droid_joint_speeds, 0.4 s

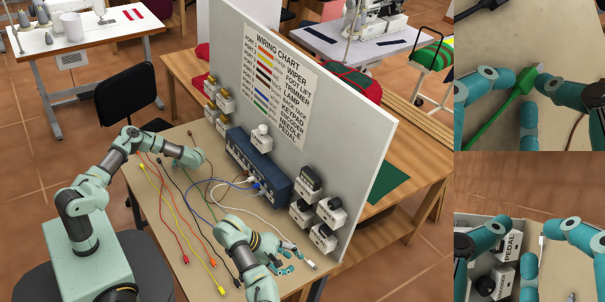R joints 120 42 -104 127 105 -124 -29, 536 -255 284, 70 -37 -62, -55 28 -79, 33, tips 0 -26 152, 20 11 146, -20 12 146. L joints 88 50 -115 80 90 -116 -12, 531 561 26, -1 78 -63, -1 63 78, 24, tips 0 14 146, 20 -11 146, -20 -12 146. Torso joints 297. Base. Camera 35 -682 1287, 39 63 -68, 86 -51 2

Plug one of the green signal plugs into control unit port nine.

[0.00, 0.00, 0.00, 0.00, 0.00, 0.00, 0.00, 0.77, 0.000, 0.000, 0.000, 0.000, 0.000, 0.000, 0.000, 0.000, 0.000, -0.02, 0.00, 0.01, -0.04, -0.03, 0.04, -0.05, 0.83, 0.000, 0.000, 0.000, 0.000, 0.000, 0.000, 0.000, 0.000, 0.000, 0.000, 0.000, 0.000, 0.000]
